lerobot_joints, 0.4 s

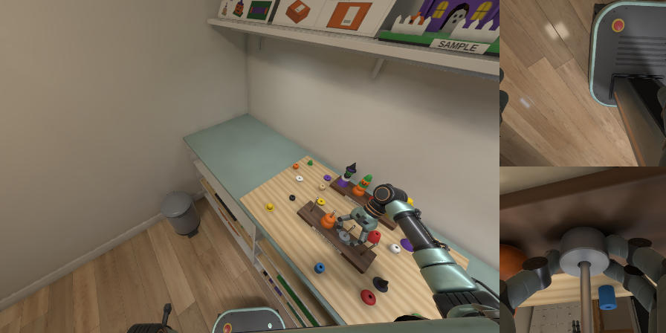R joints 4 42 83 64 -102 153, 389 -408 858, -18 38 -91, -90 -43 0, 33, tips 0 -25 145, 12 26 146, -12 24 146. L joints -52 4 121 2 -70 92, 124 249 736, 0 0 -100, -1 -100 0, 126, tips 0 75 145, 12 -74 147, -12 -74 147. Torso joints 780. Base. Camera 132 -5 1544, 70 -4 -71, -5 -100 0
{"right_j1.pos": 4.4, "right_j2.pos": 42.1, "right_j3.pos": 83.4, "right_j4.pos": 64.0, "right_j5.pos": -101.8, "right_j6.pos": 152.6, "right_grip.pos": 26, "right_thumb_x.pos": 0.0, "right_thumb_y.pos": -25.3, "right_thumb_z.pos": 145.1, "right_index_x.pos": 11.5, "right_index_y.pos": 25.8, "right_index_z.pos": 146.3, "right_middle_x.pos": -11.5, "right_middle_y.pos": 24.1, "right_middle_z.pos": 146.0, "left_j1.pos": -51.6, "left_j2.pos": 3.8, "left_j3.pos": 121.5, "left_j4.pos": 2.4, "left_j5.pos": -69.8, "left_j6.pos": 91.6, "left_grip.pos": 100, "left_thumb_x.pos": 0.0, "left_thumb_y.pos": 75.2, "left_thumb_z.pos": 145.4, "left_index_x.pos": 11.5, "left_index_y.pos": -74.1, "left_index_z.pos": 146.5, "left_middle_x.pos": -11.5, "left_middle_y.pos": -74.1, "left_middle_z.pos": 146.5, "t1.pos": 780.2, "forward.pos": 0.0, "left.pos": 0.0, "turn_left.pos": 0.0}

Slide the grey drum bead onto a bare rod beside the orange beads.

{"right_j1.pos": 4.2, "right_j2.pos": 42.5, "right_j3.pos": 83.8, "right_j4.pos": 64.3, "right_j5.pos": -101.7, "right_j6.pos": 152.9, "right_grip.pos": 29, "right_thumb_x.pos": 0.0, "right_thumb_y.pos": -27.8, "right_thumb_z.pos": 145.3, "right_index_x.pos": 11.5, "right_index_y.pos": 28.2, "right_index_z.pos": 146.6, "right_middle_x.pos": -11.5, "right_middle_y.pos": 26.5, "right_middle_z.pos": 146.2, "left_j1.pos": -51.6, "left_j2.pos": 3.7, "left_j3.pos": 121.5, "left_j4.pos": 2.4, "left_j5.pos": -69.9, "left_j6.pos": 91.6, "left_grip.pos": 100, "left_thumb_x.pos": 0.0, "left_thumb_y.pos": 75.2, "left_thumb_z.pos": 145.4, "left_index_x.pos": 11.5, "left_index_y.pos": -74.1, "left_index_z.pos": 146.5, "left_middle_x.pos": -11.5, "left_middle_y.pos": -74.1, "left_middle_z.pos": 146.5, "t1.pos": 780.1, "forward.pos": -0.1, "left.pos": 0.2, "turn_left.pos": 0.0}
